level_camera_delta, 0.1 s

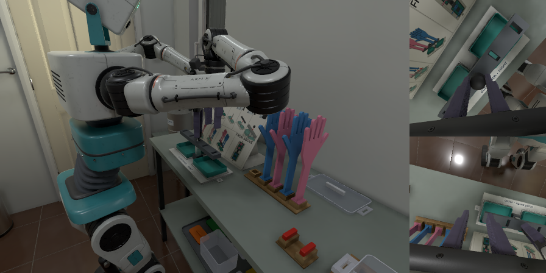R 31 236 675, -1 100 -1, -59 0 81, 38. L -24 352 865, -1 100 0, -24 0 -97, 32. Base. Camera 497, 1 39 92, 100 -2 0

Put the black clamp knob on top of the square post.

R500500500 L500511500500500500468
